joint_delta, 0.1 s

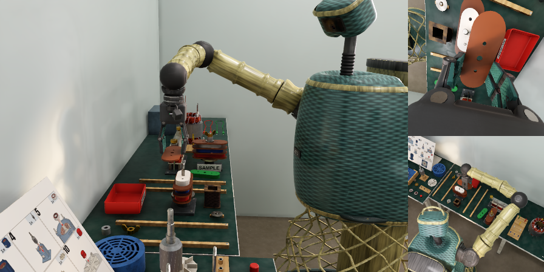R joints 116 24 77 106 112 83 -3, 648 54 188, 1 0 -100, 99 -15 1, 56. Torso joints 470. Base. Camera 676 1158 534, -11 -96 -27, -99 11 2

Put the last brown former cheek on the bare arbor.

R501472515510508496539492 B500500500
